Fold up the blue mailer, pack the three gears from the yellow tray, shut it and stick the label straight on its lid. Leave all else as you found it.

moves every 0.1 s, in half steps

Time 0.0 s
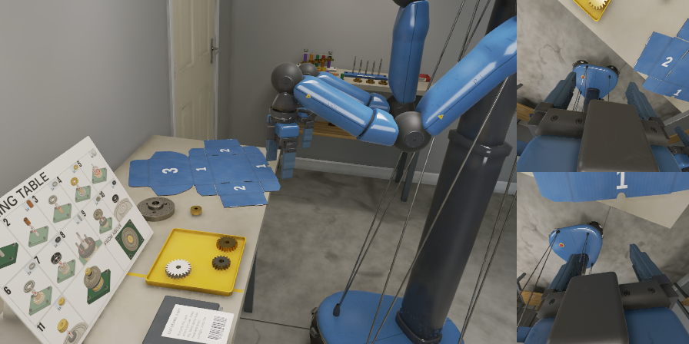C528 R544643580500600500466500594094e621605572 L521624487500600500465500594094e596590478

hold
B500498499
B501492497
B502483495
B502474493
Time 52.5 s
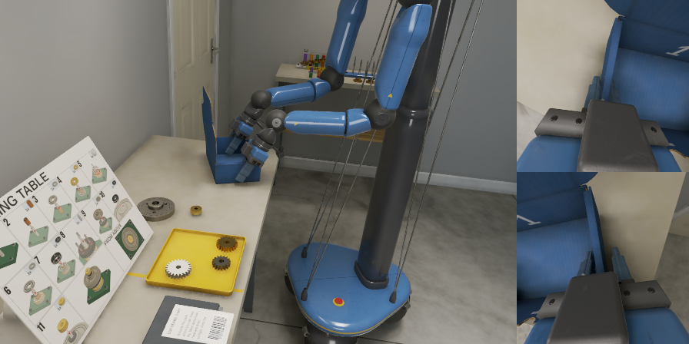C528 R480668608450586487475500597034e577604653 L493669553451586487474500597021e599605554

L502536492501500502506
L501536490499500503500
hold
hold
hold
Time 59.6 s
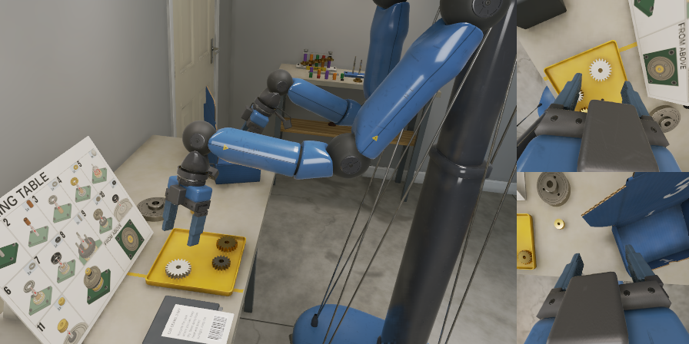C528 R493634540453588497494500600080e596605554 L464650441483596478421500562075e554594449

L498530496
hold
hold
hold
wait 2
L501500502
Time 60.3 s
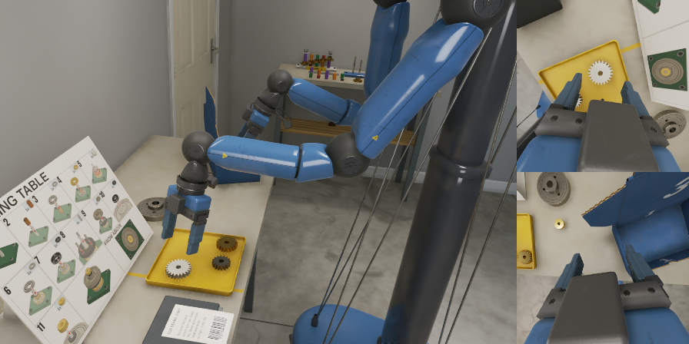C528 R493634540453588497494500600080e596605554 L464653440483596478422500562075e554594448

L499500503
hold
hold
hold
L499522494
L498546488
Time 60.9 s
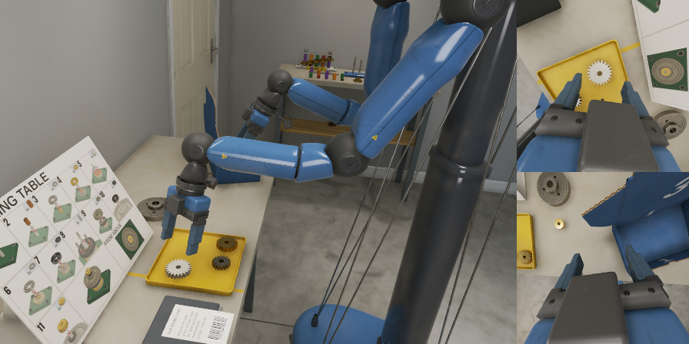C528 R493634540453588497494500600080e596605555 L464656440483596478422500562075e554594448

L496556484
L492554486
L494544489
L496528493501498502460
L498514496500500500460
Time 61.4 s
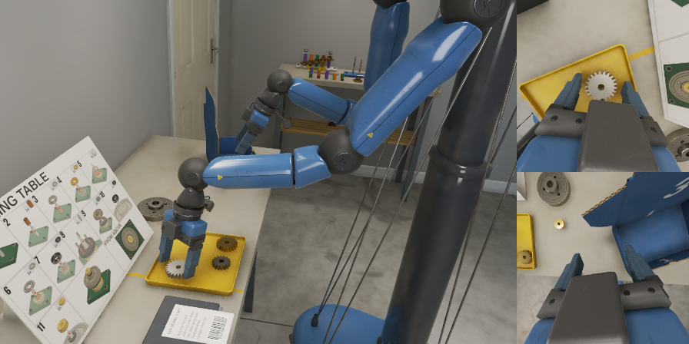C528 R493634540453588497494500600080e596605554 L462669437483596479421500562075e550592447

L500504500500500500460
L500498500500500500460
L500498500500500500490
L500500500500500500490
L500496500500500500490
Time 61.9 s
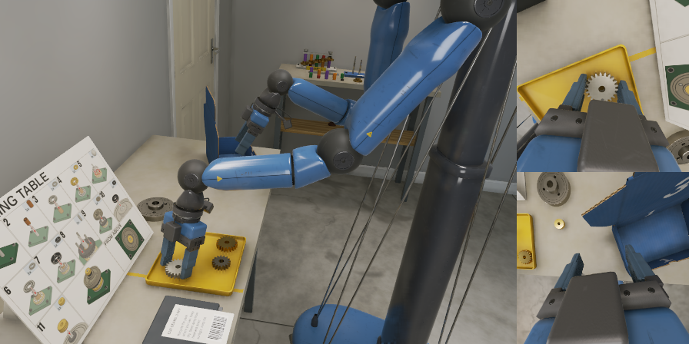C528 R493634540453588497494500600080e596605554 L462669437483596478421500562058e549592447

L501476502
R500500496500500500477 L502456504
R500500475502494499500 L506442506
R501502447501488497500 L508432507
R500504416502482495500 L511418512
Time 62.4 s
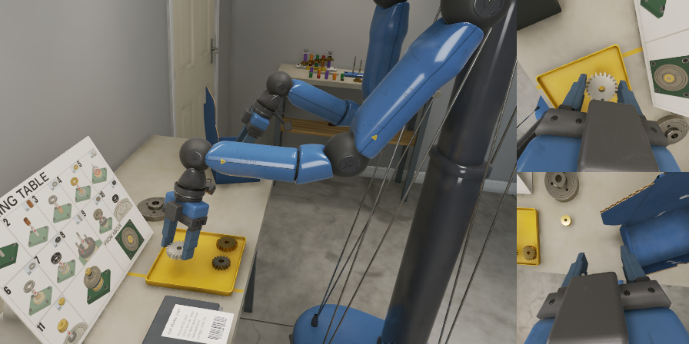C528 R493634532455589495488499599057e594605554 L463654438483596479421500562058e553594448

R498504394503478494500 L515408515500500500500
R498506386502476492500 L522418507498502501500
R498506383502476492500 L529436496498506501500
R498506383502476492500 L541456480496510502500
R498504383501474493500 L554470464496514505500
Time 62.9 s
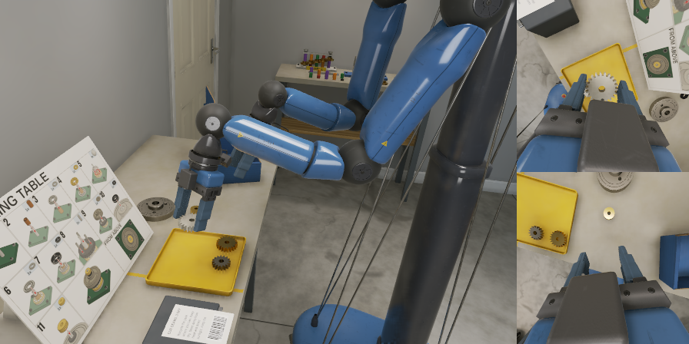C528 R492636500463592489465498594057e581605548 L472636437479595478425499567058e560597448

R500504382501474493500 L569486447493518508500
R501504384502476492500 L582496433491522509500
R501504384502476492500 L588498428491524509500
R499504385501474493500 L590498427491524509500
R499506389502476495500 L588500428491524509500
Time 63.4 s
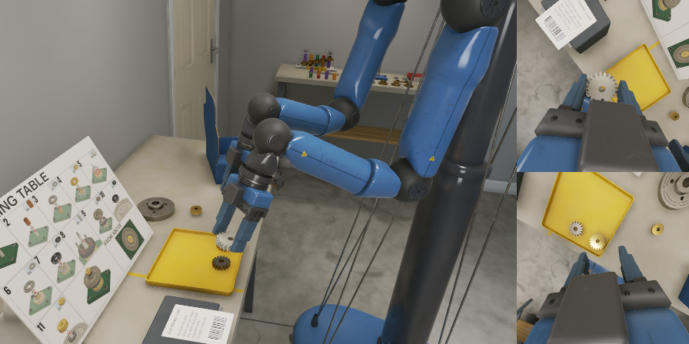C528 R492638468473595483444499583057e566599532 L495634418465591478442498582058e587605445

R499506396502478495500 L584500432491524509500
R498510417502482495500 L569500447492520506500
R497520440500488496500 L552500461493514504500
R494536463499492498500 L527500479496506502500
R492550477499494498500
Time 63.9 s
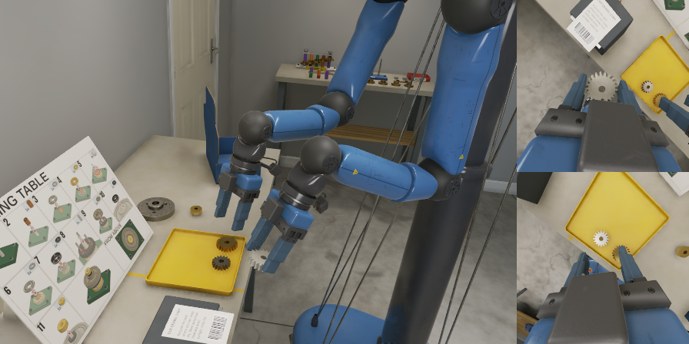C528 R491644449479596482434500575057e558592519 L509634407458588478454499589058e605605449

R493558488
R494552494
R497532499
hold
hold
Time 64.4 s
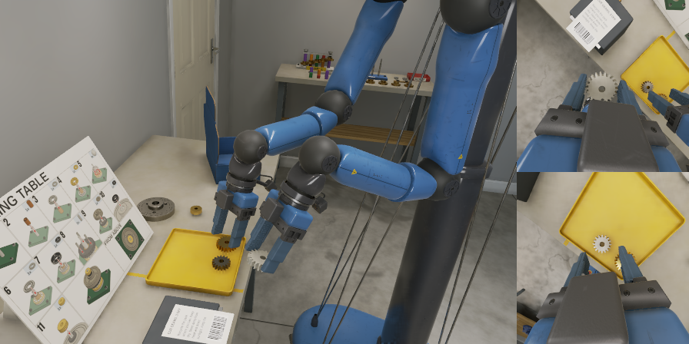C528 R490654448480596481433500574057e556590517 L509635407458588478454500589058e605605449

hold
hold
hold
R499500503
hold
hold
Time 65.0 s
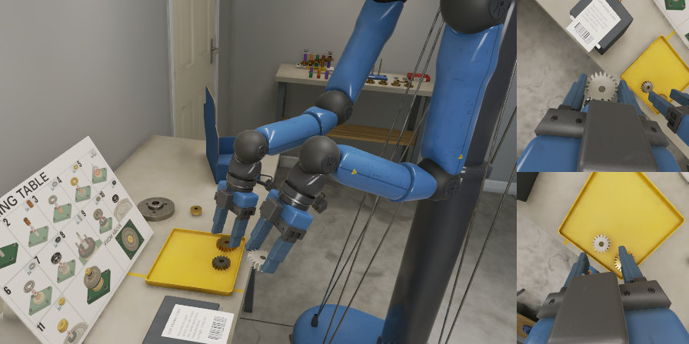C528 R490654448480596481433500574057e557591517 L509635407458588478453500589058e605605449

hold
R497522495500508500500
R493548490500514500500
R489556488500512500500
R487552489500508500500
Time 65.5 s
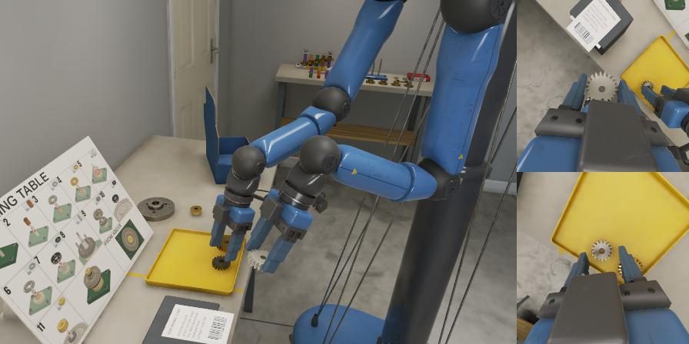C528 R488664446478596483439500580057e554588514 L509634407458588478453500589058e605605449

R489542492
R494528497500500500460
R497514499500500500460
R500502500500500500460
R500498500
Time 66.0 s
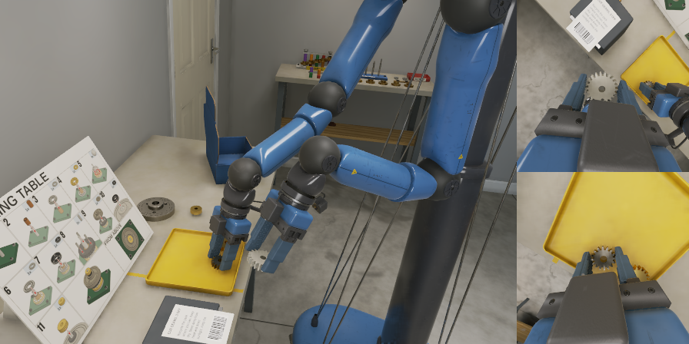C528 R487669445478596484440500580044e550583510 L509634407458588478453500589058e605605449

R500498500500500500460
R500498500498500501490
R500496500498500501490
R501476502500500500490
R504452503
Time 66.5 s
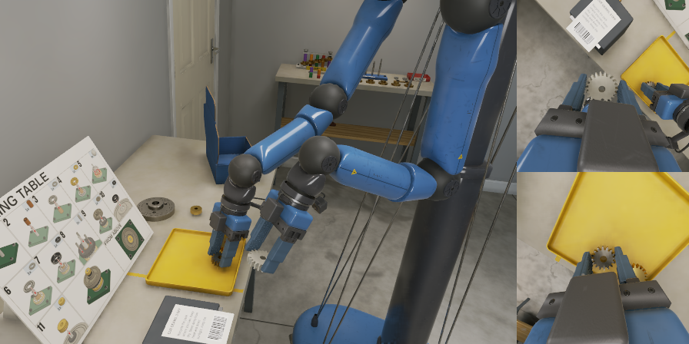C528 R487665446478596483440500580043e551585511 L509635407458588478453500589058e605605449

R507436505
R511426508
R516412512
R518404517
R518418529501504502500
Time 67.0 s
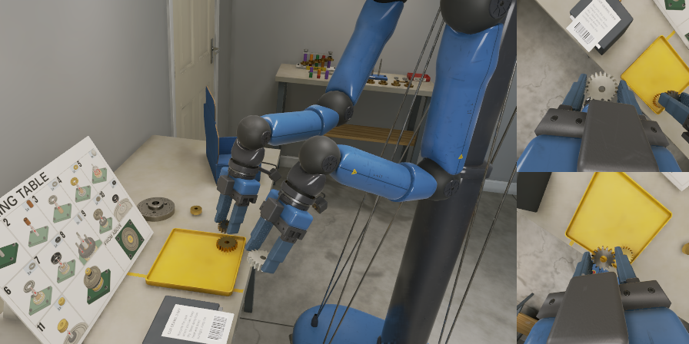C528 R491642449477596483440500580043e557591517 L509635407458588478453500589058e605605449

R513438545501508502500
R508460566499512503500
R505478586498514505500
R505492606498518505500
R504496621498522508500
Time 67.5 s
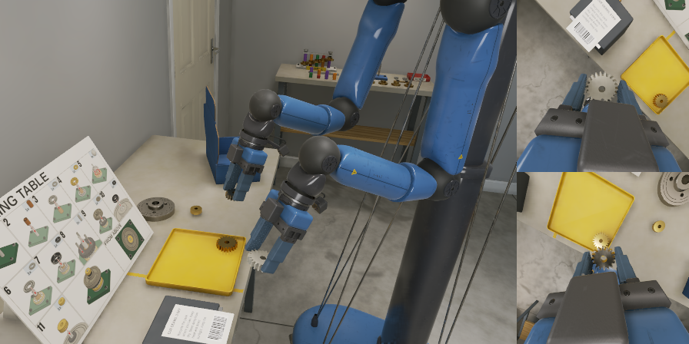C528 R493635472471595485452499588043e566599531 L509635407458588478454500589058e605605449

R502500626498524508500
R502500626498524508500
R504500625499522507500
R504500625499522507500
R502500626498524508500
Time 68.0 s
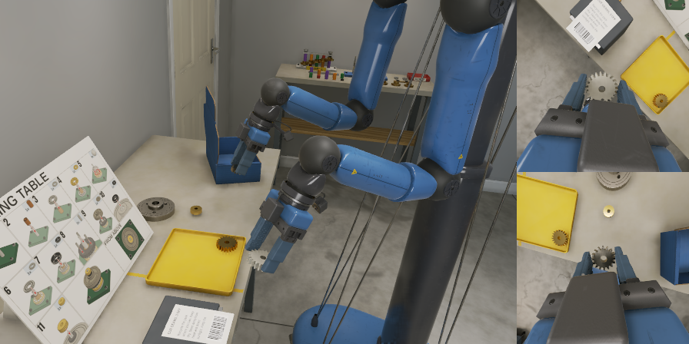C528 R494634507461592490472499596043e582605548 L509635407458588478453500589058e605605449

R502500626498524508500
R503500628498522508500
R503500623499522507500
R502500601499520507500
R501500574501514506500
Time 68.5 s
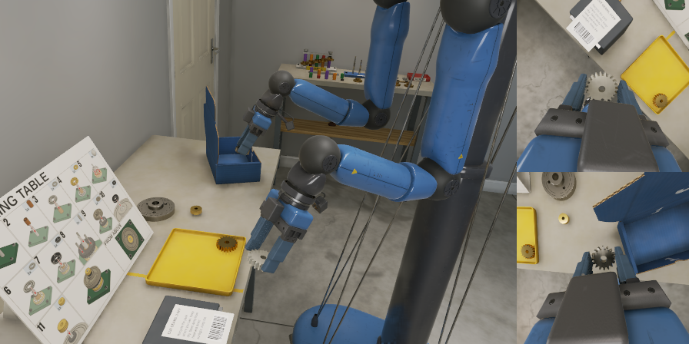C528 R495634539454589496492501600043e596605555 L509634407458588478453500589058e605605449

R500500538502508504500
R499500512
hold
hold
B500499500
R500500500 B499496500
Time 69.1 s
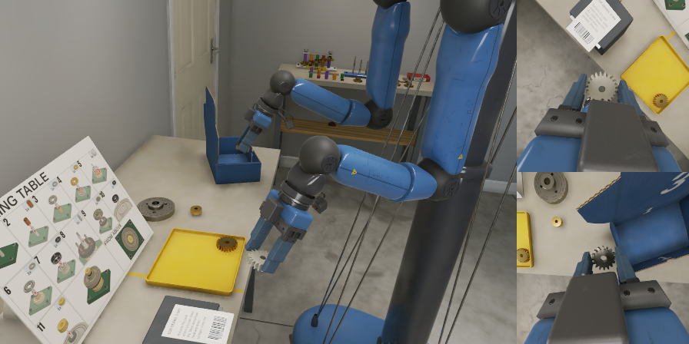C528 R495634542453588497494500600043e598605555 L509635407458588478453500589058e605605449

B498490500
B497484500
B496477500
B495471501
B494466501
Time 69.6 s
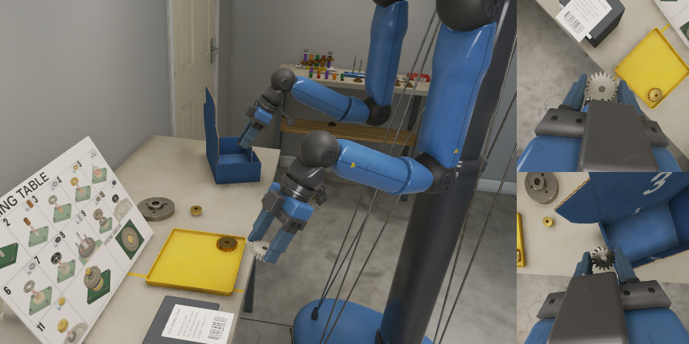C528 R496634551453588498494499600043e599605565 L510635417458588479453499588058e606605459

B493462500
B492457500
B492454501
B492451501
B491449501
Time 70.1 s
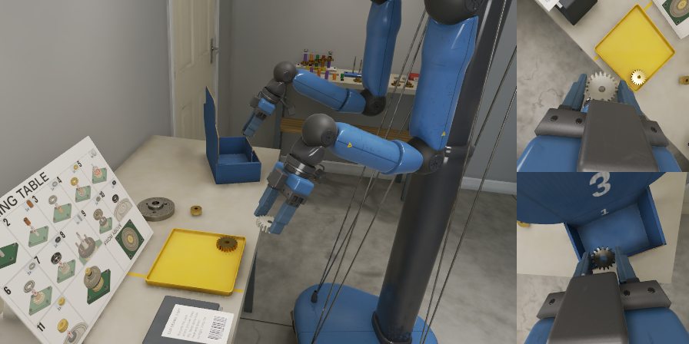C528 R498634576453588497493500600043e602605590 L513635441458588478453500588058e609605484

B491448501
B491448501
B491448501
B490449501
B491452501
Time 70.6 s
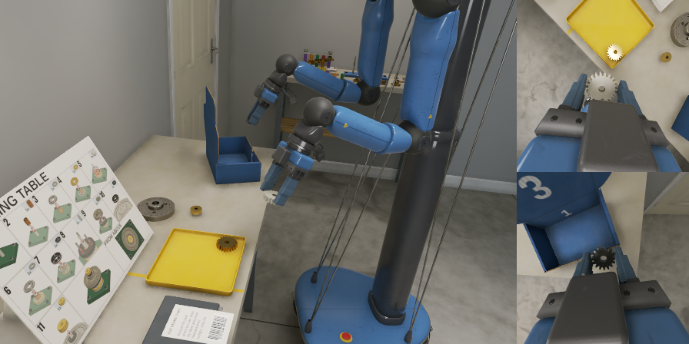C528 R501634605453588497493500600043e605605619 L517634471458588478453500588058e612605513

B492455500
B493458500
B493462501
B494468501
B495473500
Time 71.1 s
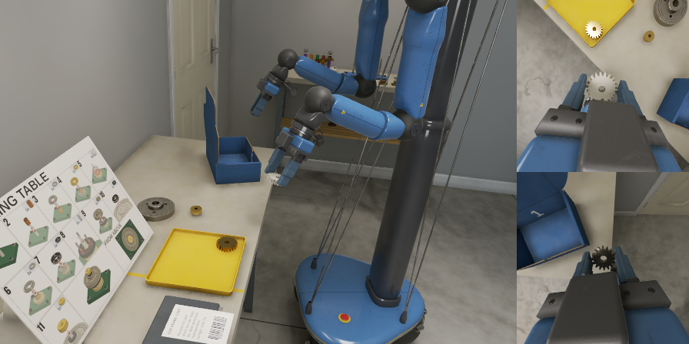C528 R504634628453588497493500600043e607605642 L520634494458588478453500588058e615605536

R500498496500500500500 B496479500
B497485500
B499492500
hold
hold
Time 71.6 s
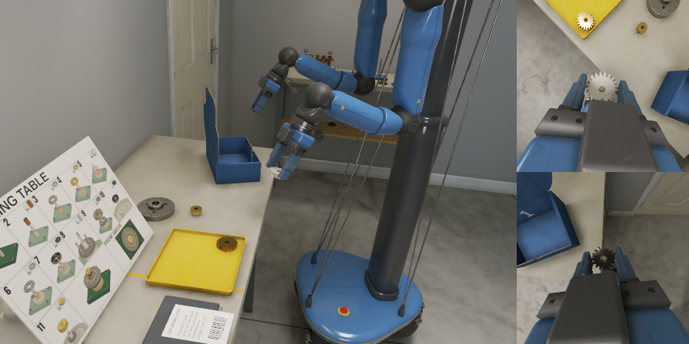C528 R504634635453588496493500600043e608605649 L520634501458588478453500588058e615605543

hold
R502498499
hold
hold
hold
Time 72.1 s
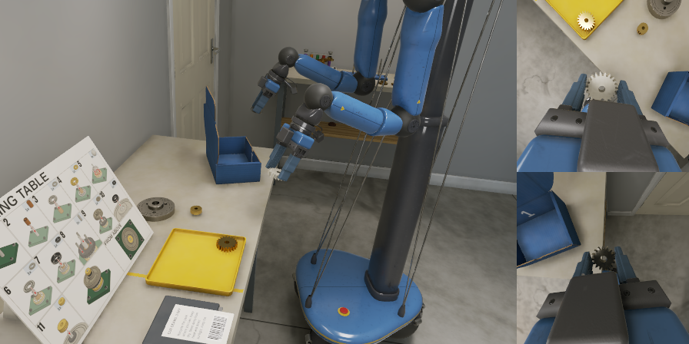C528 R504634635453588497493500600043e608605649 L520634500458588478453500588058e615605543

hold
hold
L487502523501502497500
L474506548503504496500
L460508574502508495500
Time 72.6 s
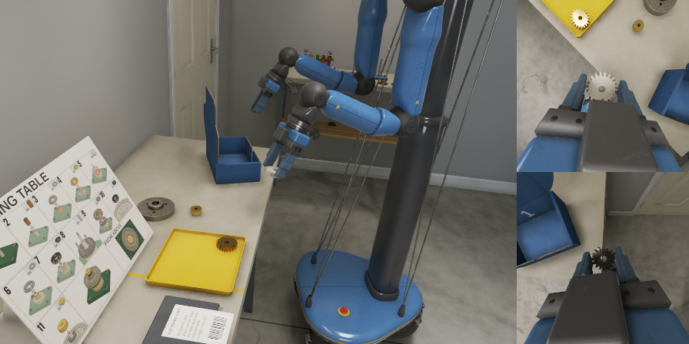C528 R505634635453588497493500600043e608605649 L517635505460589479454500589058e614605542

L450508593503510494500
L443510601504510491500
L443512601504510491500
L444512603505512493500
L446510602505512493500
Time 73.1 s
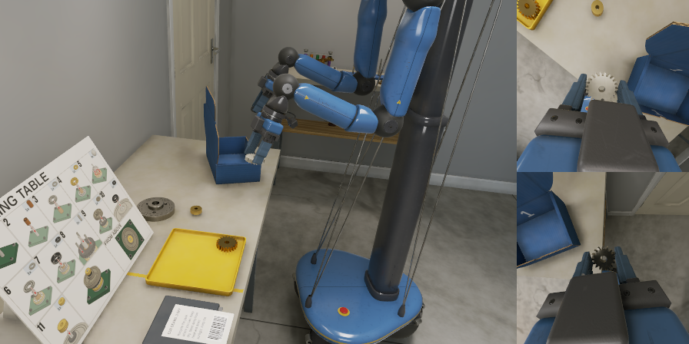C528 R504634635453588497493500600043e608605649 L502638533465592485463501593058e600605540

L446510602504510491500
L445510600504510491500
L446510597505510493500
L449510591505510493500
L461516571503508494500
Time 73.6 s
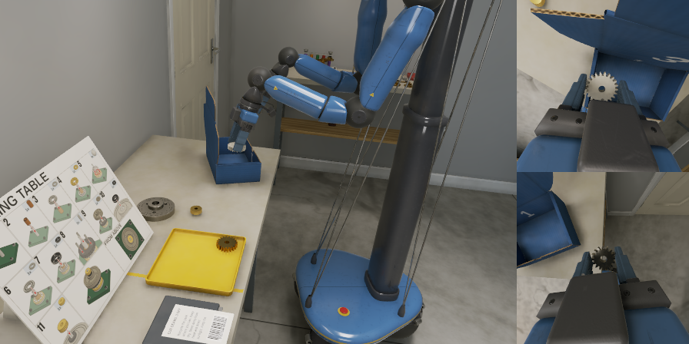C528 R504634635453588497493500600043e608605649 L487642560471595491472501596058e580601547

L470524550503506496500
L478538527
L484552513502502499500
L488566504
L490572499
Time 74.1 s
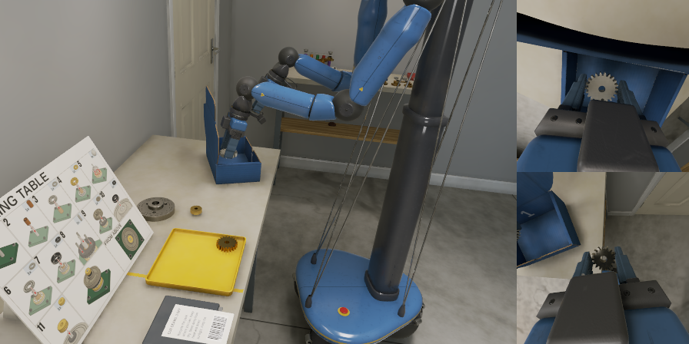C528 R505634635453588497493500600043e608605649 L481655568474596493475500597058e573598550

L491568496
L491560496
L496542497
L500524500501500502510
L502510499
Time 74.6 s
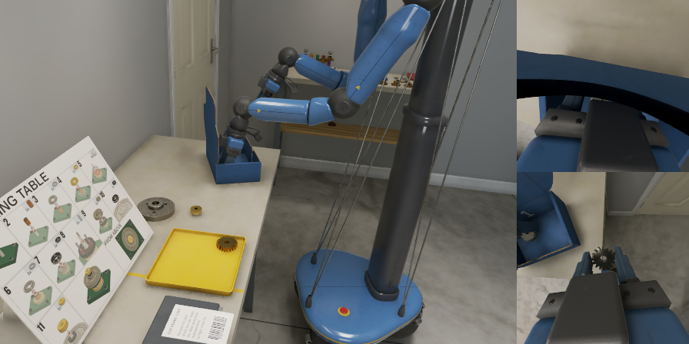C528 R504634635453588497493500600043e608605649 L479669567473596493475500597058e571597551

L502504499
hold
L500494500
L501474502
R498500496 L505452502
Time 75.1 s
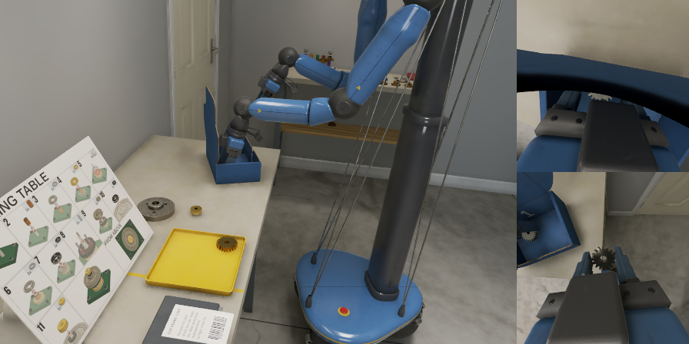C528 R504634635453588497493500600043e608605649 L479667567473596493474499597068e571597550

R488502477501498497500 L511428503
R473506453502494495500 L517416502500500500497
R455510429501492490500 L515422494499498498500
R442514409501490488500 L511438483499494498500
R437516400502488487500 L508460464500486500500
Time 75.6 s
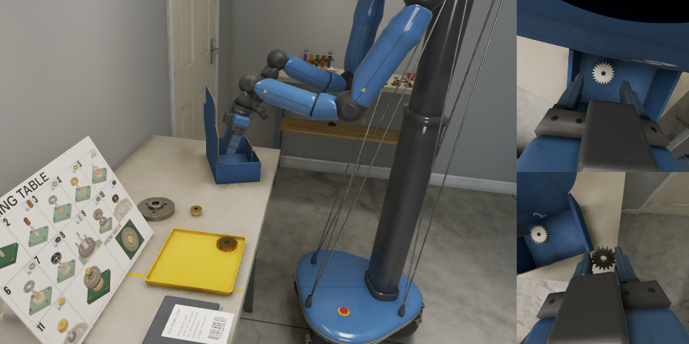C528 R495637620459591495487499599043e592605645 L483647566473596493473500596065e575599549

R439516399502488487500 L507478442500480500500
R441514402501488488500 L508486414498470501500
R445514407501490488500 L511490390498462501500
R454516423501492490500 L513492380498460501500
R462522441501492493500 L511492376498458501500
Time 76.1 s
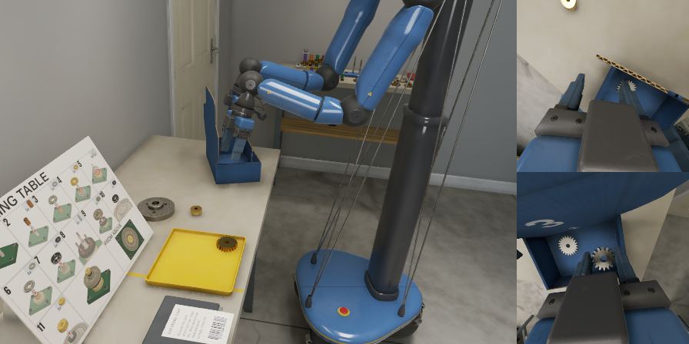C528 R479642594471596494477499597043e567598632 L485643541476596484445500584065e578600543

R473538462 L511492376498456501500
R482554480499498498500 L512492378496456502500
R486568491 L512492378496458502500
R489574497 L512492378498458501500
R490570499 L512492378497458499500
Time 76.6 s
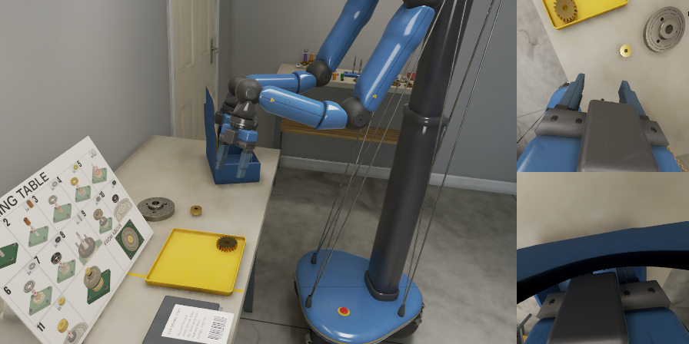C528 R473658588473596493475500597043e560593627 L489641507483595475416500554065e576599535

R491564500 L512492378497458499500
R496546500 L512492382498458501500
R501528502500500500510 L511494390496462502500
R501512502500500500509 L509506411496470502500
L506522435498478501500
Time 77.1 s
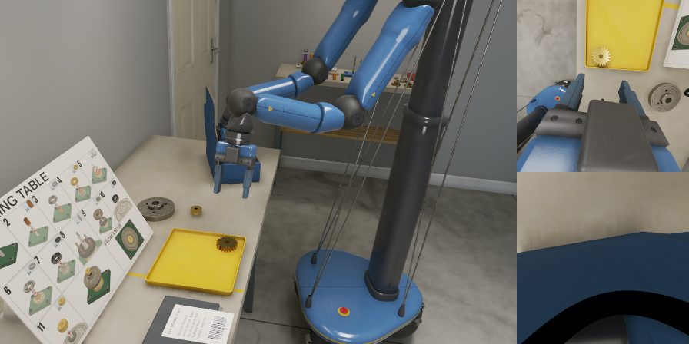C528 R472669587473596493475500597043e557591626 L491640476493595469402500521065e569595524

L503544455498488501500
L500560470498494501500
L499566480
L498560488
L499534494
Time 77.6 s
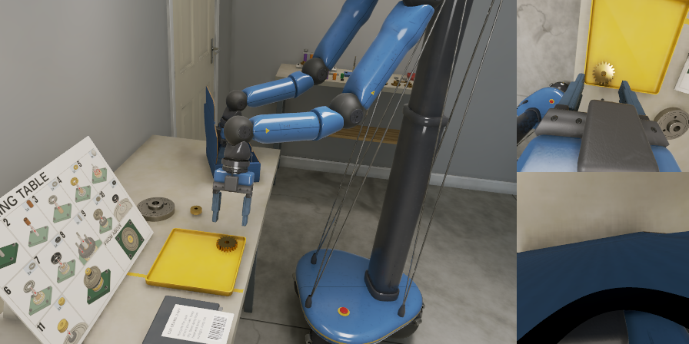C528 R472670588473596493475500597052e557591626 L492656467495595468401500514065e566593520

R500494500
R503474501 L501498502
R505452502
R511430503
R516418505500500500528
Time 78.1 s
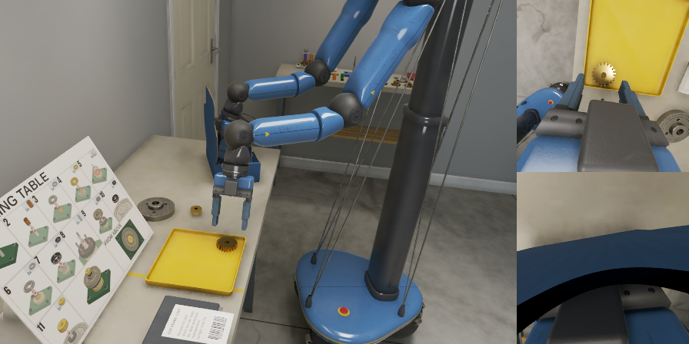C528 R473659588473596493475500597052e560594628 L491657467495594468401500514065e566593520

R518422508 L500500500
R520434516498502501500
R527452533499504503500
R535466552501506506500
R546476573499508510500
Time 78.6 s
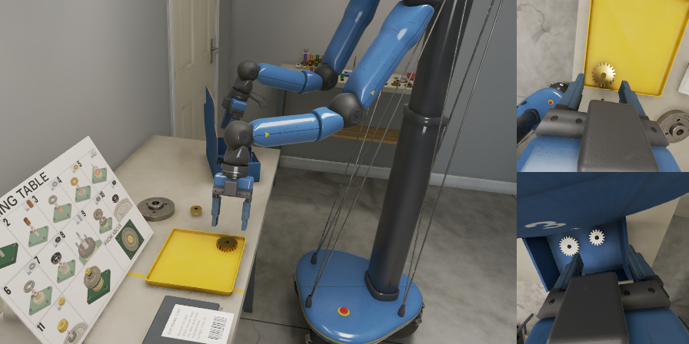C528 R480643595470595493477500597080e569599633 L491658467495595468401500514065e566593520

R555480591497510511500
R560480599498512513500
R561478601499512512500
R561480601499512512500
R558480596499512512500
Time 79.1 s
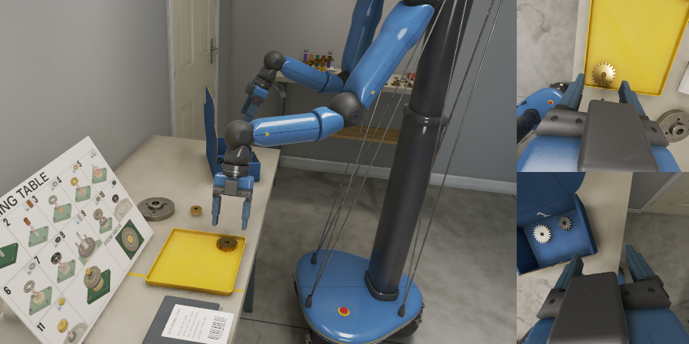C528 R497637622459591495488500599080e595605646 L492657467495594468401500514065e566593520

R547484579499510512500
R534488559500506509500
R519494531
R505500509500502500500
hold
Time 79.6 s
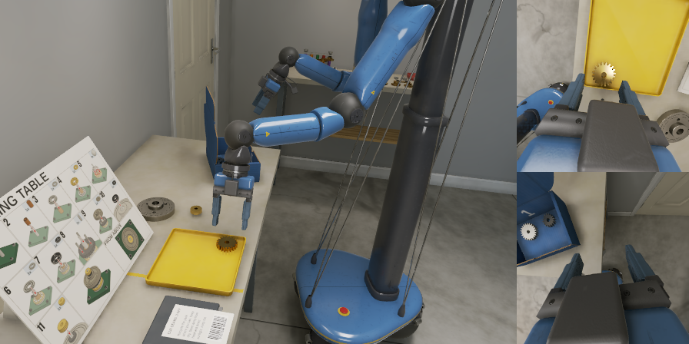C528 R505634635453588496493500600080e608605649 L492657467495594468401500514065e566593520

hold
hold
hold
hold
R502500499
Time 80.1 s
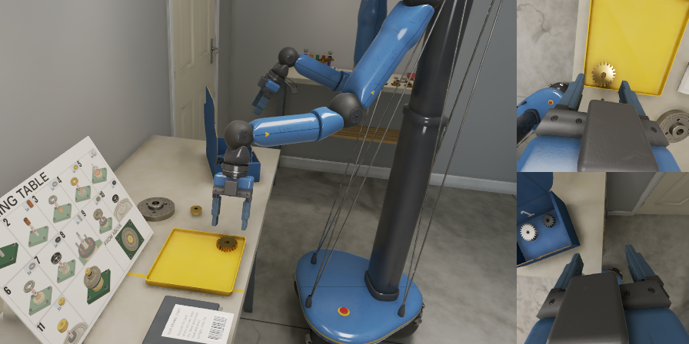C528 R504634635453588496493500600080e608605649 L491657467495594468401500514065e566593520

hold
hold
L494516494502498499500
L491530487
L492534486500498500500
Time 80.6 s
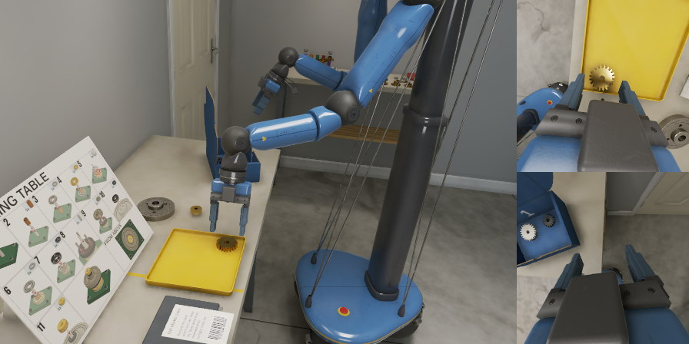C528 R505634635453588496493500600080e608605649 L490662465496595468401500513065e564591518

L494530489
L498524492
L499520494
L500518496
L499514494
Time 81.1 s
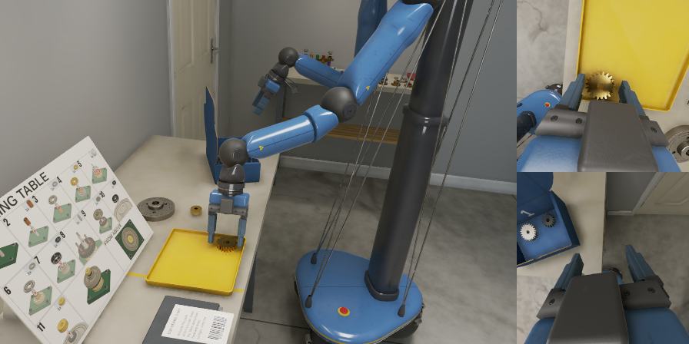C528 R505634635453588496493500600080e608605649 L489668463496595468401500513065e560588516

L500508496
hold
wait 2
L501500502500500500460
L501500502500500500460
L500500500500500500460
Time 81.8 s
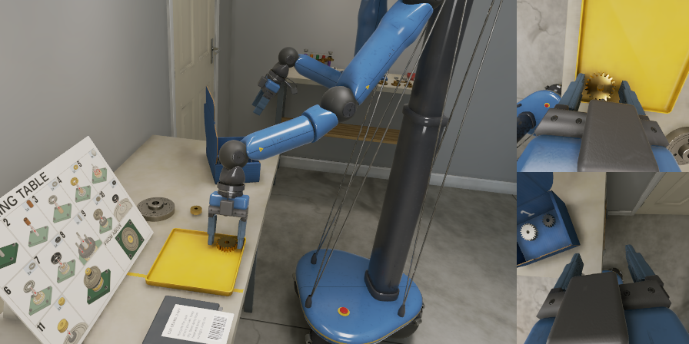C528 R505634635453588496493500600080e608605649 L489669463496595468401500513065e559587516

hold
hold
L500498500500500500460
L500498500500500500490
L500498500500500500490
L500486500500500500490
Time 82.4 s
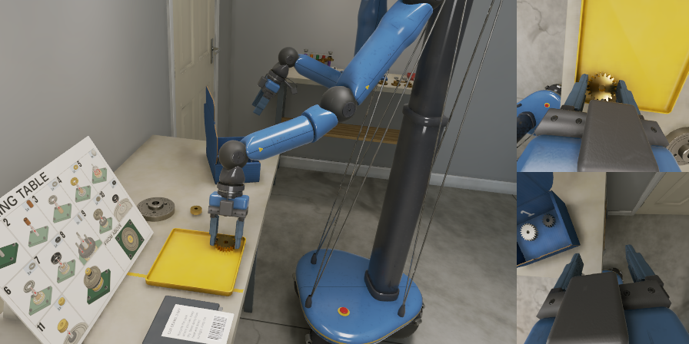C528 R505634635453588497493500600080e608605649 L489669463496595468401500513054e559587515

L501464502
L501446506
L503434510
L505422518
L506408524
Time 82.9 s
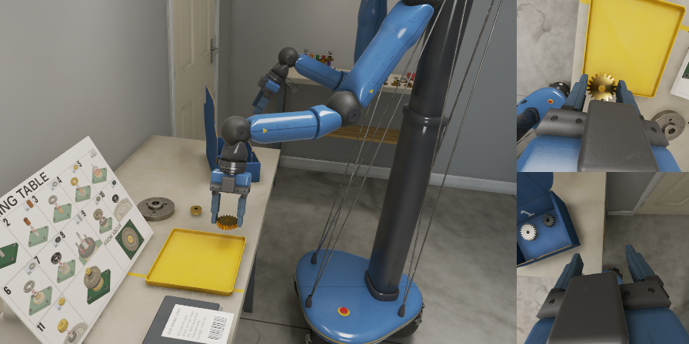C528 R505634635453588497493500600080e608605649 L490651466496595468401500513054e564591519

L509408534499504498500
L511422542500512500500
L513444554498522501500
L518464567496534502500
L525480584496546505500
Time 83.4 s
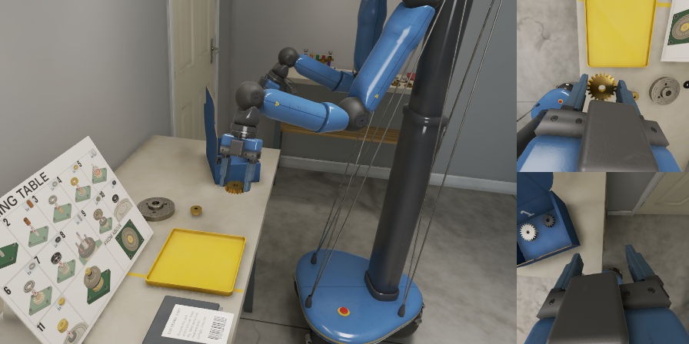C528 R504634635453588497493500600080e608605649 L494635481487594468406499534054e572597526

L529492600496556505500
L530496611494562506500
L530498611495564507500
L531500613497564506500
L531500613496566505500
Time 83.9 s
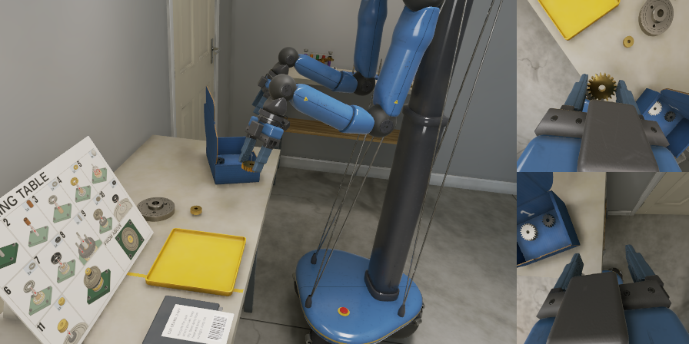C528 R505634635453588497493500600080e608605649 L503634511465591478441497581054e596605538

L531500613494566506500
L532500614497564506500
L528498603497556506500
L522498583497546504500
L516500555499530503500
